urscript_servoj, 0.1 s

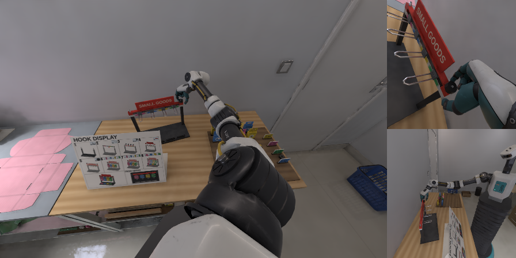R joints 35 55 60 66 -64 -32, 520 -636 237, 16 -1 -99, 98 8 16, 26, tips 15 19 124, 14 77 125, 7 43 74, -10 40 66, -22 39 60. Torso joints 449. Base. Head -56 46. Camera 37 -73 732, 39 -57 -72, -82 -57 0
servoj([0.6140, 0.9573, 1.0400, 1.1536, -1.1220, -0.5652])
rq_move(185)
set_thumb([0.015, 0.019, 0.124])
set_index([0.014, 0.077, 0.125])
set_middle([0.007, 0.043, 0.074])
set_ring([-0.010, 0.040, 0.066])
set_little([-0.022, 0.039, 0.060])
set_torso([0.449])
set_base([0.000, 0.000, 0.0000])
set_head([-0.9696, 0.8022])

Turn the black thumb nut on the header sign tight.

servoj([0.6498, 0.9452, 0.9980, 1.1385, -1.1296, -0.5945])
rq_move(189)
set_thumb([0.015, 0.018, 0.124])
set_index([0.015, 0.073, 0.125])
set_ring([-0.010, 0.040, 0.065])
set_little([-0.021, 0.039, 0.060])
set_base([0.000, 0.000, -0.0002])
set_head([-0.9681, 0.8008])
